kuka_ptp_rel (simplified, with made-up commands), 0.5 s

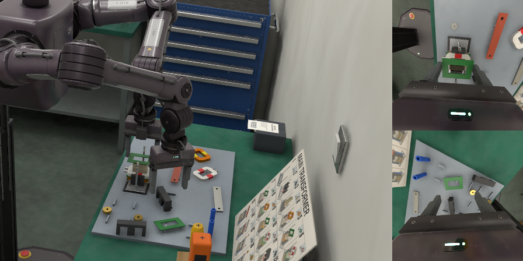R joints 115 37 -127 100 -66 16 30, 497 -205 146, 0 0 -100, -86 -50 0, 83. L joints 102 13 -113 109 -67 5 95, 382 13 102, 0 1 -100, 100 1 0, 75. Torso joints 741. Base. Camera 618 -1462 975, -5 89 -46, 99 11 12

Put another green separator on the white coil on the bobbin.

L: PTP_REL {A1 -0.69, A2 -0.18, A3 -0.47, A4 -0.35, A5 0.41, A6 -0.70, A7 -0.21}
L: GRIP(67.5)
